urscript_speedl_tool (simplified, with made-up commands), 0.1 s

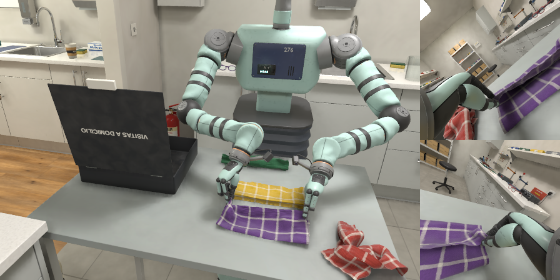R 59 552 754, 5 96 -28, -82 -12 -55, 0, tips 12 35 106, 15 43 105, 6 37 54. L 264 551 698, -25 91 -33, 26 39 88, 0, tips 12 -33 105, 14 -45 106, 5 -37 54. Base. Camera 598, 0 43 90, 100 -1 0

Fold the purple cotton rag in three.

right: speedl(in_tool([-0.012, -0.013, 0.014, 0.00, 0.00, 0.00]), a=5)
right: rq_move(255)
right: set_thumb([0.000, 0.000, 0.000])
right: set_index([0.000, 0.000, 0.000])
right: set_middle([0.000, 0.000, 0.000])
left: speedl(in_tool([-0.001, 0.023, 0.009, 0.08, -0.03, 0.02]), a=5)
left: rq_move(254)
left: set_thumb([0.000, 0.000, 0.000])
left: set_index([0.000, 0.000, 0.000])
left: set_middle([0.000, 0.000, 0.000])
set_base([0.000, 0.000, 0.00])
